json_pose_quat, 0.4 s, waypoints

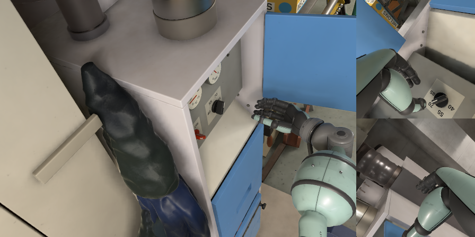R 442 -205 1510, 59 80 -7, 80 -60 -7, 96, tips 15 -12 123, 21 106 124, 4 106 125, -13 107 122. L 571 131 1276, 95 28 10, -30 86 41, 30, tips 15 -25 124, 21 -68 125, 4 -71 125, -12 -67 121. Camera 314 633 1897, 53 -44 -73, -77 -61 -19
{"right": {"position": [0.442, -0.205, 1.510], "rotation": [0.329, -0.663, -0.307, -0.598], "gripper": 0.096, "thumb": [0.015, -0.012, 0.123], "index": [0.021, 0.106, 0.124], "middle": [0.004, 0.106, 0.125], "ring": [-0.013, 0.107, 0.122]}, "left": {"position": [0.571, 0.131, 1.276], "rotation": [0.696, 0.046, 0.668, 0.259], "gripper": 0.030, "thumb": [0.015, -0.025, 0.124], "index": [0.021, -0.068, 0.125], "middle": [0.004, -0.071, 0.125], "ring": [-0.012, -0.067, 0.121]}}

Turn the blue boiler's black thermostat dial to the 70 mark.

{"right": {"rotation": [0.329, -0.663, -0.307, -0.599]}, "left": {"position": [0.537, 0.123, 1.281], "rotation": [0.696, 0.045, 0.668, 0.259], "gripper": 0.064, "thumb": [0.015, -0.006, 0.124], "index": [0.021, -0.087, 0.125], "middle": [0.004, -0.089, 0.125], "ring": [-0.012, -0.087, 0.122]}}
